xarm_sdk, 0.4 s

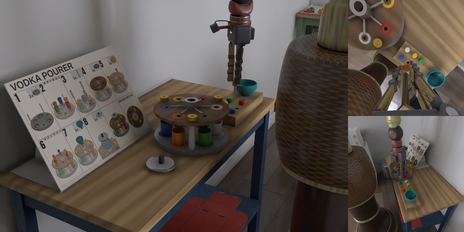R 366 -167 975, 1 -1 -100, 53 -85 1, 19. Camera 37 1176 1448, 35 -84 -41, -93 -38 -1
arm.set_servo_cartesian([366.2, -166.8, 975.3, 179.2, -0.5, 31.7])
arm.set_gripper_position(123)

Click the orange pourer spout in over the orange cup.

arm.set_servo_cartesian([371.1, -151.2, 1010.8, 179.6, -0.1, 37.3])
arm.set_gripper_position(62)
